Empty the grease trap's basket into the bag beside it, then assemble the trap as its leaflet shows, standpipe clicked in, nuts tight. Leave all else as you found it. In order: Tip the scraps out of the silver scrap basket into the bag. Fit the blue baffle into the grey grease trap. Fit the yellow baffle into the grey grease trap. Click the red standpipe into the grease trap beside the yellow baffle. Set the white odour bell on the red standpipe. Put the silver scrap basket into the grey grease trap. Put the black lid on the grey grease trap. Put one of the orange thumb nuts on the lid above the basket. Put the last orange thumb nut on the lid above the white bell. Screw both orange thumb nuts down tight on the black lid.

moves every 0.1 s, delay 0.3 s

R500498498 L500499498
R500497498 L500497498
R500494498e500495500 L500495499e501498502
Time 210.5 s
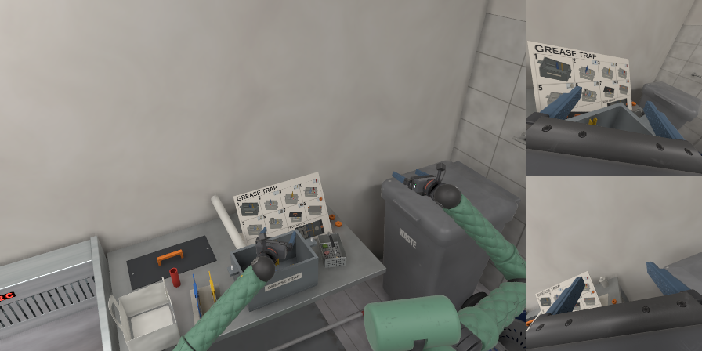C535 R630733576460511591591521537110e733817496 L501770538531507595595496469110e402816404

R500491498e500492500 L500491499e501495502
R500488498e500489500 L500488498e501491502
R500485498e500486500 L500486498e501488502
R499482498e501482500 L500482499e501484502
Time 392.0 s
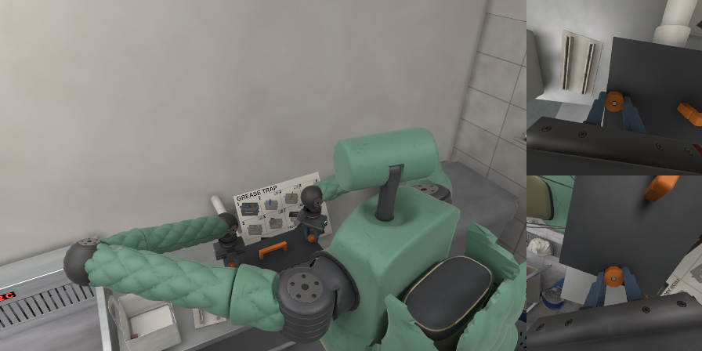C535 R532787541499600499414500551029e649714587 L454787507500600499595500531035e381680418

hold
hold
L500498498
hold
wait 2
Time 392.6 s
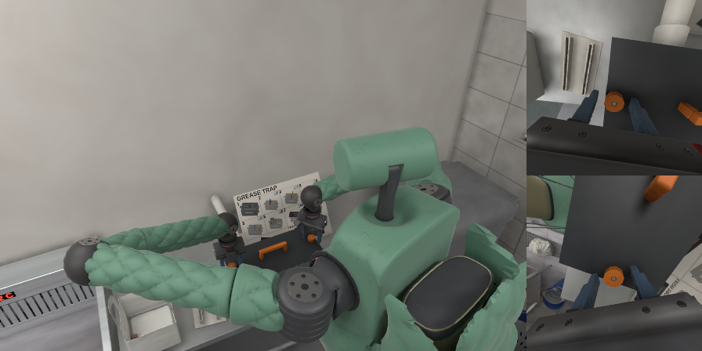C535 R532787541500600499414500551055e649714587 L454787507500600499596500529055e382680418

R500485499501501500500 L499484499501500500500
R501471501501500500500 L496469499502500501500
R508466510502499501500 L485464499508500506500
R515468520504500503500 L473464499514501511500
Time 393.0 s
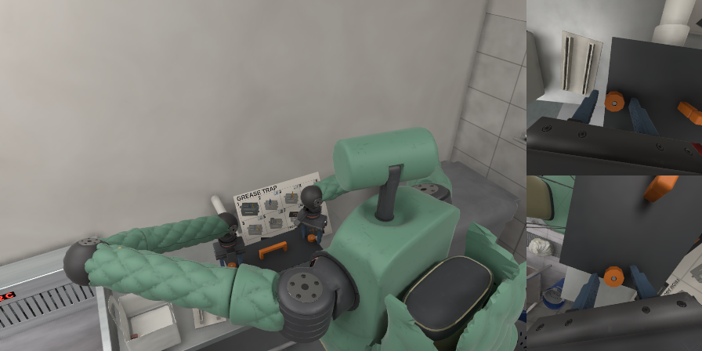C535 R532787541500600499414500552055e649714587 L454787507500600499596500529055e381680417

R521472527507501503500 L464466500519501515500e496485462
R523475532508502503500 L459467502521501516500
R523476534508502504500 L459469502521501516500
R523476535508502504500e536483484 L462472501519501515500
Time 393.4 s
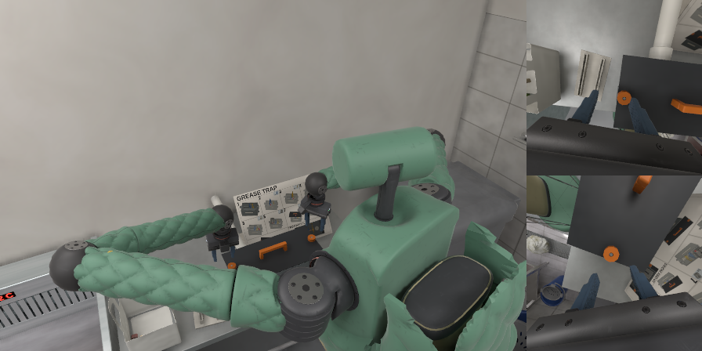C535 R537773547497600504414495552055e656708585 L445771508489598515596506529055e380673407

R521478532507502504500e532485484 L470477501515501512500
R519480529506502503500e528487486 L478483501512501509500
R516483524505501502500 L488491500507500505500
R511487516504501502500 L496496499
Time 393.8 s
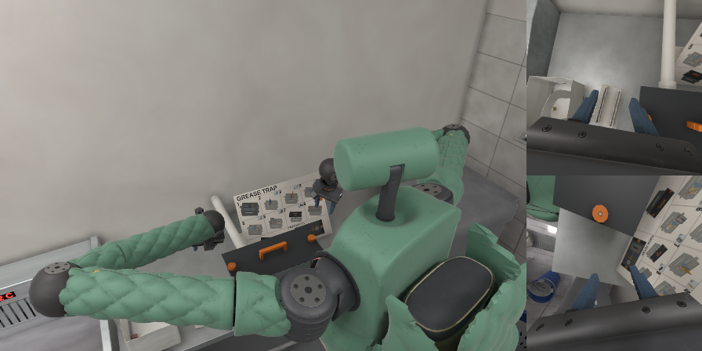C535 R548763562492598516417484553055e674699578 L429759509470585543593518531055e378671388

R506493509503501501500
L501500499
hold
hold
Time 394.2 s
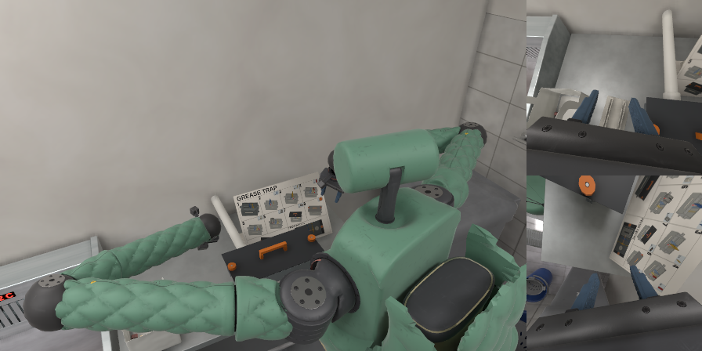C535 R554757572489597523418478553055e685695571 L424755510465579550592520532055e378672381

hold
hold
R500498498
R500498498
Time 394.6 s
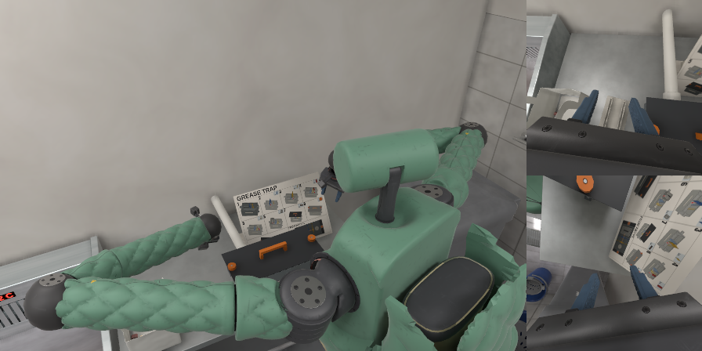C535 R554757572489597523418478553055e686695571 L424756510465579550592520532055e378672381

hold
hold
hold
R500498498
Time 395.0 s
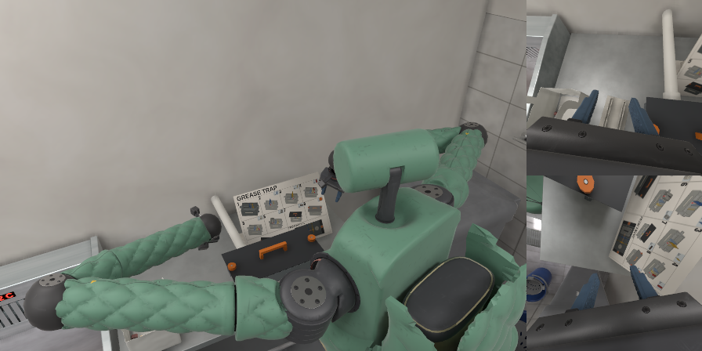C535 R554757572489597523418478553055e686695571 L424755510465579550592520532055e378672381

hold
hold
hold
hold
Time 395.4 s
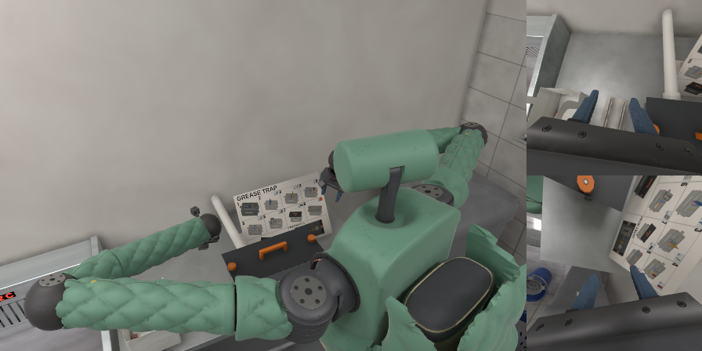C535 R554757572489597523418478553055e686695571 L424755510465579550592520532055e378672381

done
